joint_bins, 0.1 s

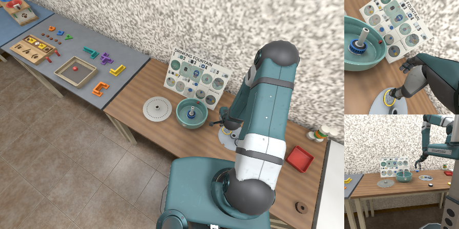R joints 7 61 128 -47 -8, 478 -42 146, 3 -9 -100, 100 -2 3, 63, tips 15 8 124, 21 86 126, 4 85 125. Torso joints 910. Base. Camera 4 182 1022, 46 7 -88, 15 -99 0

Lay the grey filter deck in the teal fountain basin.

138 132 127 126 125 166 128 128 128 128 128 128 128 128 128 128 128 128 128
